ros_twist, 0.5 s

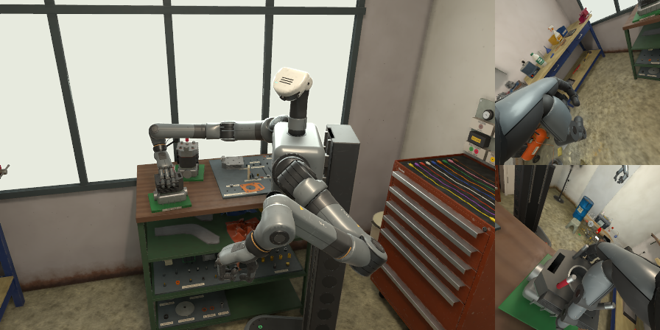R 615 -315 125, -1 -3 -100, -41 91 -2, 96, tips 17 -22 118, 30 111 120, 6 110 124, -18 109 120. L 220 511 284, 0 0 -100, -98 19 0, 10, tips 18 -28 107, 26 -65 109, 6 -44 75, -13 -40 67. Camera 156 1247 957, 5 -90 -43, -100 -6 2

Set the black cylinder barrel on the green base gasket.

right_twist: {linear: {x: 0.001, y: 0.000, z: 0.019}, angular: {x: 0.00, y: 0.00, z: 0.00}}
right_gripper: {position: 0.096}
right_thumb: {thumb_x: 0.000, thumb_y: -0.017, thumb_z: -0.010}
right_index: {index_x: 0.002, index_y: 0.020, index_z: -0.012}
right_middle: {middle_x: 0.000, middle_y: 0.021, middle_z: -0.014}
right_ring: {ring_x: -0.003, ring_y: 0.023, ring_z: -0.015}
left_twist: {linear: {x: 0.000, y: 0.000, z: 0.000}, angular: {x: 0.00, y: 0.00, z: 0.00}}
left_gripper: {position: 0.010}
left_thumb: {thumb_x: 0.000, thumb_y: 0.000, thumb_z: 0.000}
left_index: {index_x: 0.000, index_y: 0.000, index_z: 0.000}
left_middle: {middle_x: 0.000, middle_y: 0.000, middle_z: 0.000}
left_ring: {ring_x: 0.000, ring_y: 0.000, ring_z: 0.000}
